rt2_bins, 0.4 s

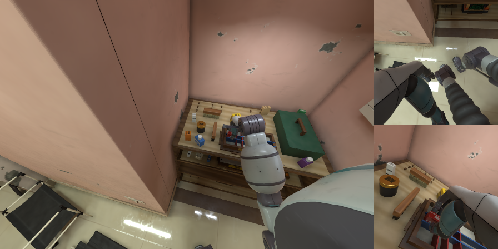R 525 -458 847, 3 -2 -100, 82 -58 3, 26, tips 22 35 153, 33 81 155, 9 81 154. L 74 144 673, -78 -5 -63, -63 -3 78, 119, tips 21 14 152, 30 -130 154, 6 -130 154. Base. Camera 169 -28 1476, 62 -24 -75, -36 -93 0

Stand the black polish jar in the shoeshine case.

0 138 137 162 128 128 123 165 128 121 128 128 135 128 128 135 128 128 128 128 128 128 128 0 128 128 128 128 128 128 128 128 128 128 128 128
